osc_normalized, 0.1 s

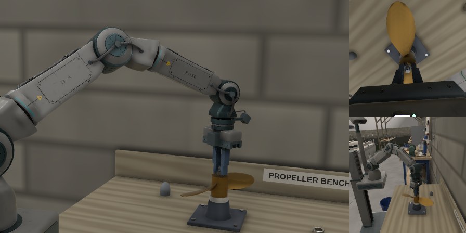R 494 -480 971, -1 0 -100, -66 -75 0, 18. Camera -788 -530 1337, 98 14 -17, 15 -99 3

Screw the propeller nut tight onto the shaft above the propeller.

[0.000, 0.000, 0.000, 0.000, 0.000, 0.000, 1.00]
